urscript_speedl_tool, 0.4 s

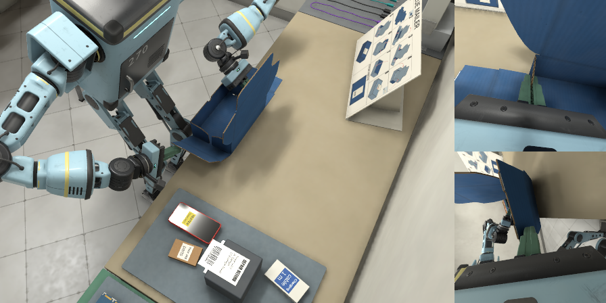R -177 989 649, 65 40 65, -22 91 -34, 0. L 81 1024 904, 67 59 -45, -55 0 -83, 2. Base. Camera 1072, -2 84 54, 100 2 0

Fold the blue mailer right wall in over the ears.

speedl(in_tool([0.119, 0.048, 0.108, -0.27, 0.06, -0.06]), a=5) # right
rq_move(255) # right
speedl(in_tool([0.000, 0.000, 0.000, 0.00, 0.00, 0.00]), a=5) # left
rq_move(255) # left
set_base([0.000, 0.000, 0.000])
